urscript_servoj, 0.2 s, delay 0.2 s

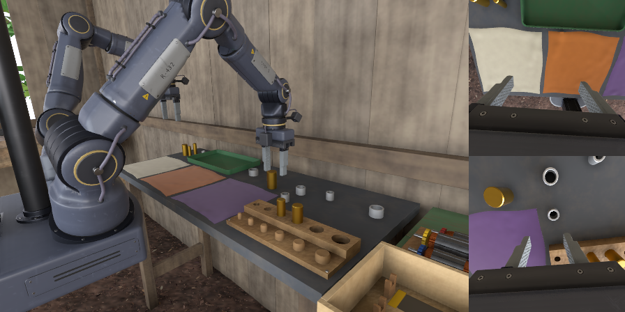R joints -3 41 -2 83 -22 58 15, 541 -210 105, -1 0 -100, 0 -100 0, 54. L joints 4 20 -3 85 -20 73 -1, 478 321 233, 0 0 -100, 0 -100 0, 110. Torso joints 501. Base. Camera -17 -752 359, 58 77 -26, 79 -62 -6
servoj([-0.0606, 0.7238, -0.0338, 1.4538, -0.3894, 1.0171, 0.2534]) # right
rq_move(129) # right
servoj([0.0611, 0.3542, -0.0532, 1.4872, -0.3455, 1.2767, -0.0136]) # left
rq_move(0) # left
set_torso([0.501])
set_base([0.000, 0.000, 0.0000])

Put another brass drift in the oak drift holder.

servoj([-0.1542, 0.9108, -0.0186, 1.1822, -0.3697, 1.1227, 0.3174]) # right
